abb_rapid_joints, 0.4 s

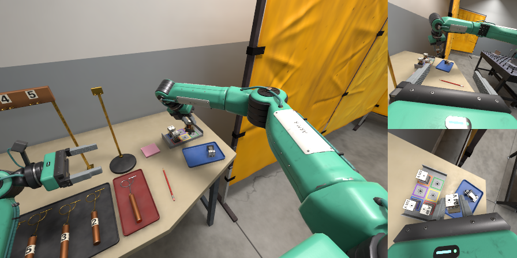R joints 92 26 -98 64 -111 101 88, 756 -296 156, 5 -50 -87, -78 -56 27, 35. L joints 29 21 -12 104 -79 71 -48, 592 91 231, 12 -99 -7, -99 -13 3, 110. Torso joints 603. Camera 136 -36 609, 73 -33 -59, -41 -91 0
T_ROB_R: MoveAbsJ [91.9,25.7,-97.5,64.2,-111.0,100.5,87.9], vmax, fine, tool0;
T_ROB_R: g_MoveTo 34.6;
T_ROB_L: MoveAbsJ [28.8,21.5,-11.9,103.8,-79.2,71.1,-48.2], vmax, fine, tool0;
T_ROB_L: g_MoveTo 110.0;
Set_torso [602.8];

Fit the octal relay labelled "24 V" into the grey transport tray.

T_ROB_R: MoveAbsJ [91.9,20.4,-101.5,60.0,-119.2,102.0,101.4], vmax, fine, tool0;
T_ROB_R: g_MoveTo 24.7;
